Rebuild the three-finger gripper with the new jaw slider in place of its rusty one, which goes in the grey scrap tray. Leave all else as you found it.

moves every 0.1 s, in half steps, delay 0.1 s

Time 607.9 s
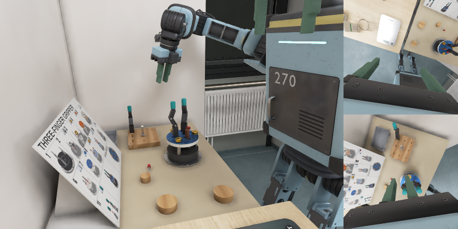C519 R493541459474595518566504575024e527485524 L551501361500600501470499596110e592481308

R599518436516472504500
R594546450518472504500
R581570467518472504500
R564592490518472504500e478518446
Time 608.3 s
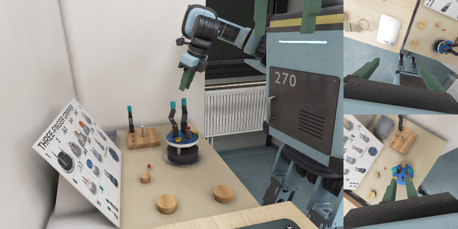C519 R511548449467592523551497586024e525482514 L551501361500600501470499596110e592481308

R547606509518474504500
R532606520516478504500
R522598521514482501500
R508582520510486500500
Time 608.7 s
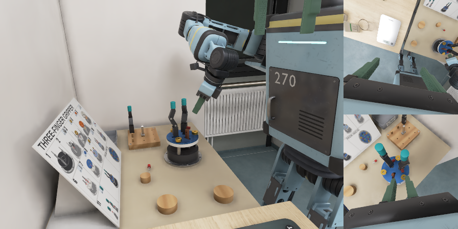C519 R521572452460587528534485593024e518492502 L551500361500600501471499596110e592481308

R492566519506492501500
R484546517502496500500
R485526511
R492512506
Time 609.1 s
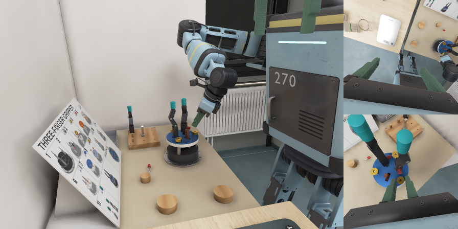C519 R519583455458586529530483594024e517498502 L550501361500600501471499596110e592481308

hold
hold
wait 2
R498498500
R498496500
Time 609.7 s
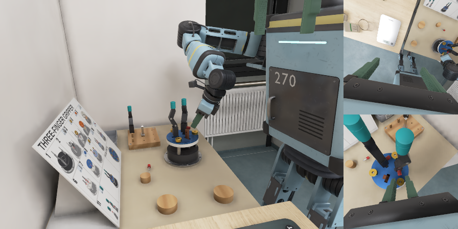C519 R518583455458586529530483594024e517499503 L551501361500600501471499596110e592481308

hold
hold
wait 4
R496504501
R491510504502500500500e500498498
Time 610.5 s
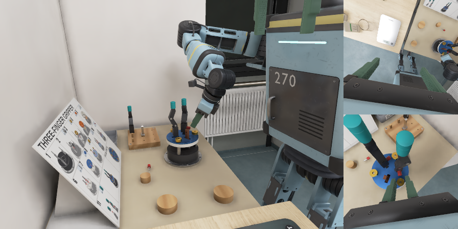C519 R518583455458586529530483594024e517499503 L551501361500600501471499596110e592481308

R484516509
R480518508
R484518509500500498500
R488512506500500500476
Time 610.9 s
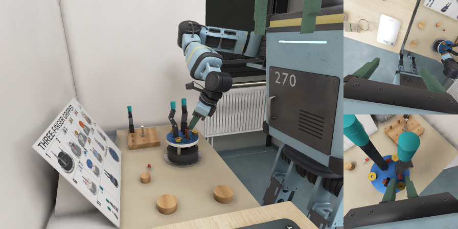C519 R514587457458586530530482594024e517500504 L551501361500600501471499596110e592481308

R493506503500500500500
hold
hold
R500500500
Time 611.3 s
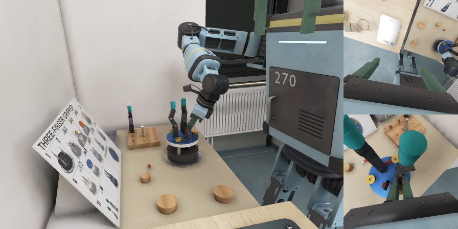C519 R513588457459586530530482594011e517501505 L551501361500600501471499596110e592481308

R502500498
R507500497
R511500496
R515500495
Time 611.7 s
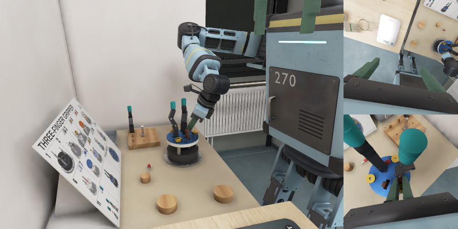C519 R514588457458586530530482594011e517501504 L550501361500600501471499596110e592481308

R520500494
R527498492
R537492484500502500500
R546486471498508500500
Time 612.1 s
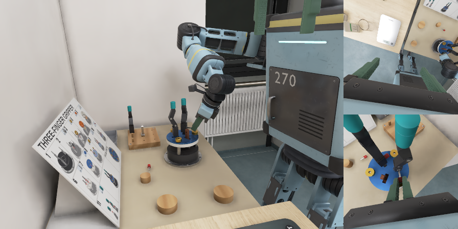C519 R519587456459586530530482594011e516501502 L550501361500600501471499596110e592481308

R552488450495520503500
R555496429491532504500
R540514417489542504500
R518532414488548506500e504540411
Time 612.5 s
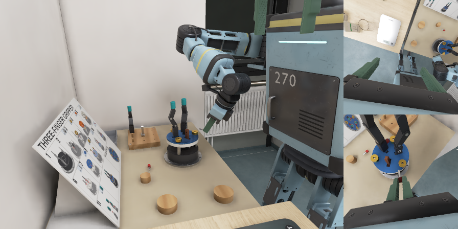C519 R530586443462587533547487588011e515503488 L551501361500600501471499596110e592481308

R487552421490550508500
R466566433490548508500
R459570447492540508500
R462570459494532507500
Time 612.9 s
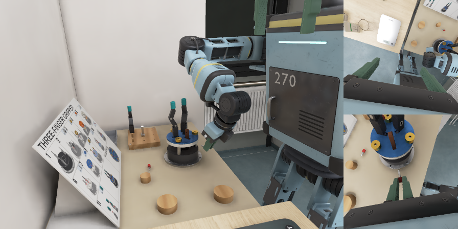C519 R527598427471587539576496565011e517514472 L551501361500600501470499596110e592481308

R473566473495520505500
R485560486497510503500
R491548496
R496534499500502502500
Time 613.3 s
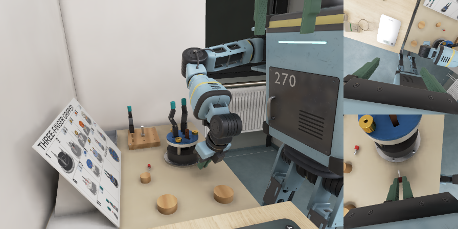C519 R522612422474587541584499554011e519527465 L551501361500600501471499596110e592481308

R498520500
R500514500
R500510500
R500508502
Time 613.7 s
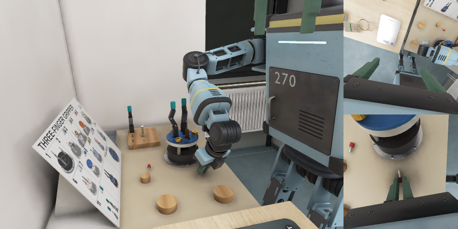C519 R522615422474587541585500553011e520528464 L551501361500600501471499596110e592481308

R498506500
R498504500
R500504500
hold
hold
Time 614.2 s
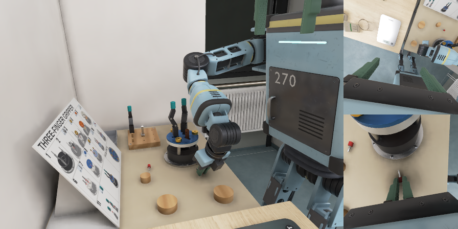C519 R522616422473587542585500553011e520529464 L551501361500600501471499596110e592481308

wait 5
R502502500500500500514
hold
hold
R502502502
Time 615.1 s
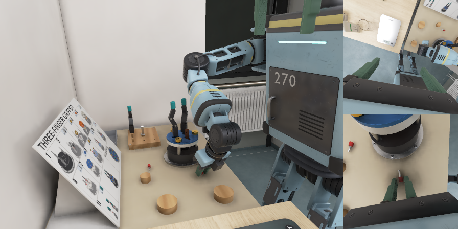C519 R521616421473587542585501553024e520529463 L550501361500600501470499596110e592481308

R502500502
R505490497
R506474493
R502444490496504501500
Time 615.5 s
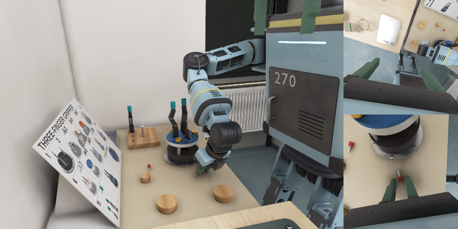C519 R522614421473587541584500554025e520528463 L550501361500600501471499596110e592481308

R499420496491510502500
R488402508487516501500
R479394520485520501500
R474390525484522500500
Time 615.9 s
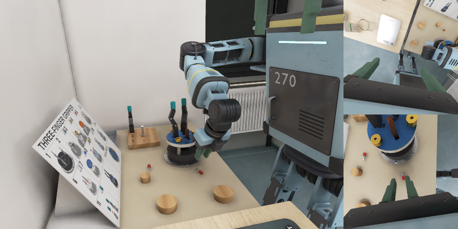C519 R520594422476590536590506544025e516515472 L551501361500600501471499596110e592481308

R474392525484522500509
R474390525484522498500
R476388525484522498500e503436568
R476388525484524498500
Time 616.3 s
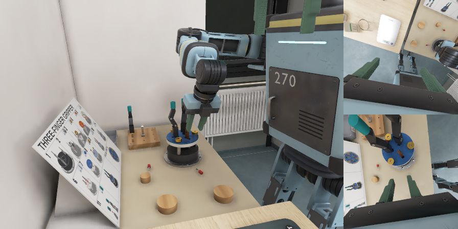C519 R515570428482594528596510528034e515502488 L551501361500600501471499596110e592481308

R474388525484524498500
R475392527484524496500
R476398532484524496500
R480418543484528496500
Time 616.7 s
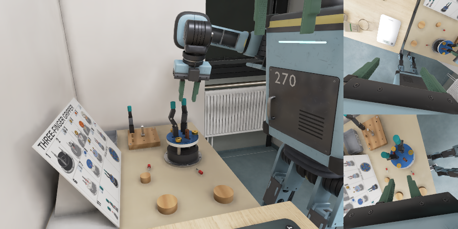C519 R510549433487597519599511511034e517494498 L550501361500600501471499596110e592481308

R485446558483530494500
R493490574483530494500
R501528584483530494500e525526604
R508552580487526493500e529534597
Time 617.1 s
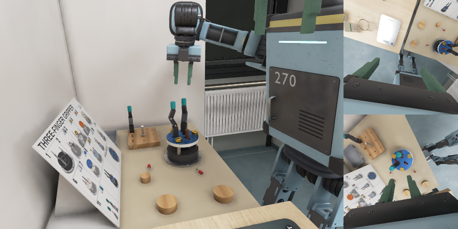C519 R507541446494599509599507488034e521492515 L551501361500600501470499596110e592481308

R511556568489520493500
R510548554493516496500
R507542543495512497500
R504528528497508497500
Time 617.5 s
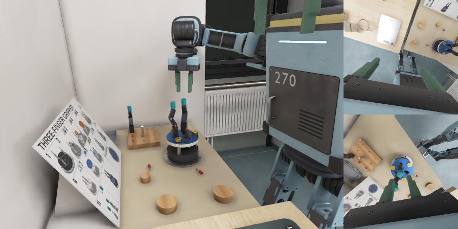C519 R510552460498600502596502473034e528500533 L551501361500600501471499596110e592481308

R502516517
R500506508500502500500
R500502502
hold
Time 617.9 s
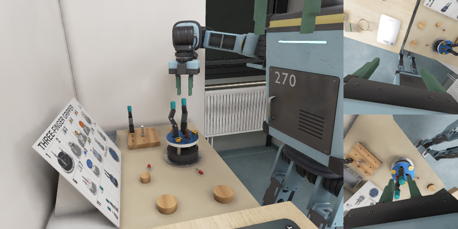C519 R510555463499600500595501470034e530502538 L551501361500600501470499596110e592481308

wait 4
R498500500
hold
hold
hold
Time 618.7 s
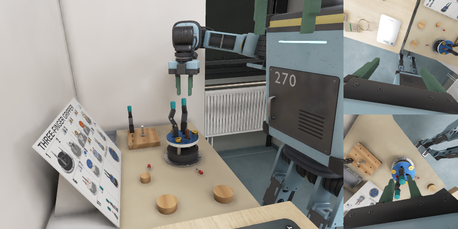C519 R510555463499600500595501470034e530502538 L551501361500600501471499596110e592481308

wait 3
R502514500498500498500
R502530498
R502552498
R500568498
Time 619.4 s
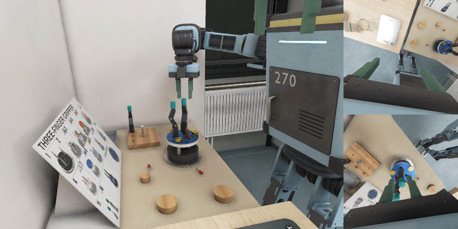C519 R510559463500600500595499470034e530504538 L551501361500600501471499596110e592481308

R500570500
R500560500e496518499
R500542500
R500526500500500500466
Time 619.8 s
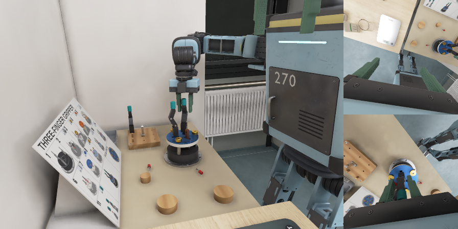C519 R510573463501600500595499470034e529509538 L550501361500600501470499596110e592481308

R500510500
hold
hold
hold
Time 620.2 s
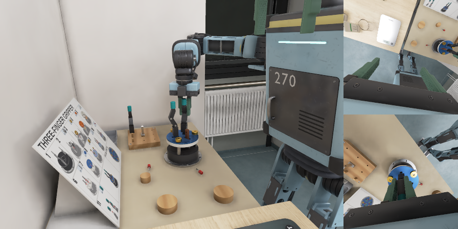C519 R510575463501600500595499470019e529510538 L551501361500600501471499596110e592481308

R500496500
R500492500
R500484500
R500478500
R500470500
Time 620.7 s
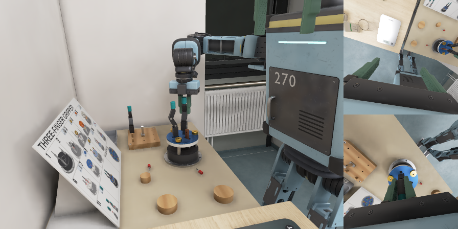C519 R510573463501600500595499470019e529510538 L550501361500600501471499596110e592481308

R500464500
R500450500500498500500
R498436502500496500500
R493412503500492500500
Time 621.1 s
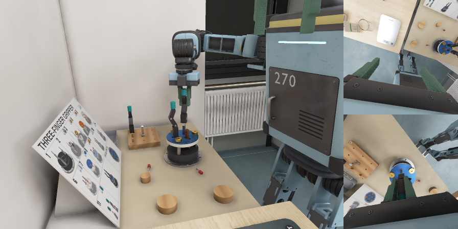C519 R510562463500600500596500471019e530506538 L550501361500600501471499596110e592481308

R491392504500490500500e507454497
R486384507500488500500e507450495
R479386512500486500500e506456493
R458398521500484500500e502466490
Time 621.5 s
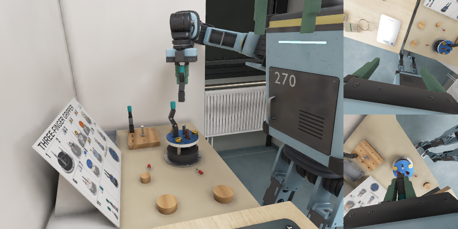C519 R507538465500600499598500480019e531496538 L551501361500600501470499596110e592481308

R435414534500484500500
R416444546502486500500
R402474553502486500500
R395504556502486500500
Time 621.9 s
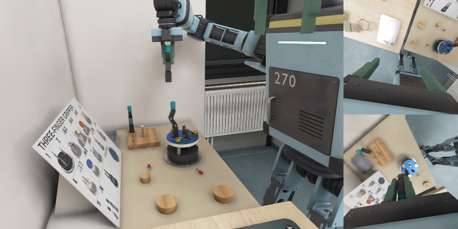C519 R493525472501600500599499490019e531493536 L551501361500600501471499596110e592481308

R397528555502486502500
R404554550502486502500
R414574546502486502500
R428590539502486502500
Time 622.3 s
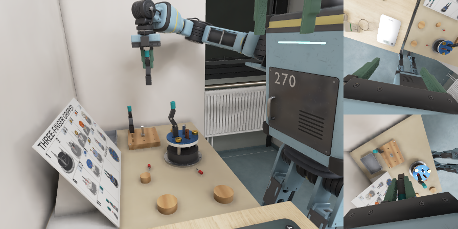C519 R469534485501600500600499502019e527498532 L551501361500600501471499596110e592481308

R439602533502486502500e488534491
R446610529502486502500e488536489
R449610527500488502500
R451612528500488502500
